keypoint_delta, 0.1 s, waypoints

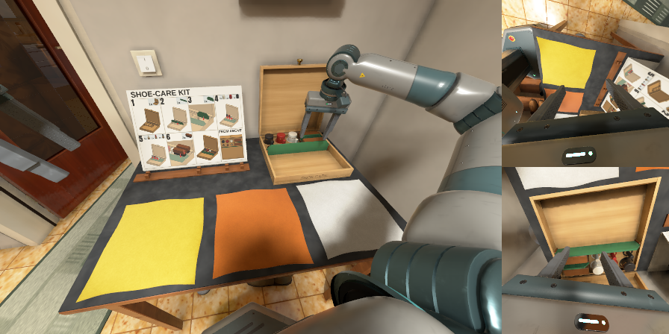R 246 341 577, -1 98 21, -99 -3 12, 77. L -383 213 270, 32 93 17, -47 0 88, 101. Head -26 41. Camera 459, 0 66 75, 100 0 0

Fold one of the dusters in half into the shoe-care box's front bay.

R479499478494504471514502506 L581515523486506485481506500 E502500
